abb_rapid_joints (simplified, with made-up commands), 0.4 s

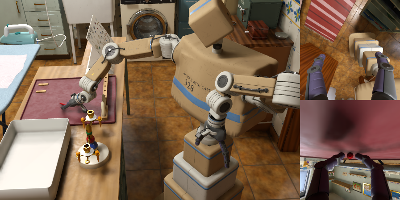R joints 78 51 -123 61 -45 -43 88, 440 -697 819, 26 -77 -59, 95 32 0, 26, tips 0 -22 146, 0 21 146. L joints 140 35 -112 140 -64 30 -76, 260 228 1041, 0 0 -100, 0 -100 0, 126, tips 0 75 146, 0 -74 147. Torso joints 503. Base. Camera 957 760 1894, -50 -64 -58, -79 62 -1
T_ROB_R: MoveAbsJ [77.7,51.4,-122.8,61.3,-45.5,-42.6,87.9], v10, fine, tool0;
T_ROB_R: g_MoveTo 26.1;
T_ROB_R: Set_thumb [0.0,-21.7,146.3];
T_ROB_R: Set_index [0.0,21.0,146.1];
T_ROB_L: MoveAbsJ [139.5,35.4,-112.4,140.5,-64.1,29.9,-75.7], v10, fine, tool0;
T_ROB_L: g_MoveTo 126.1;
T_ROB_L: Set_thumb [0.0,74.6,146.0];
T_ROB_L: Set_index [0.0,-74.1,146.5];
Set_torso [503.5];
Set_base [0.0,0.0,0.0];

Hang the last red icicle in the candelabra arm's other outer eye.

T_ROB_R: MoveAbsJ [77.6,51.4,-122.9,61.2,-45.1,-42.4,87.8], v10, fine, tool0;
T_ROB_R: g_MoveTo 17.3;
T_ROB_R: Set_thumb [0.0,-16.6,146.2];
T_ROB_R: Set_index [0.0,17.0,147.1];
T_ROB_L: MoveAbsJ [139.5,35.3,-112.4,140.3,-64.1,29.9,-75.8], v10, fine, tool0;
Set_base [0.1,0.2,0.0];
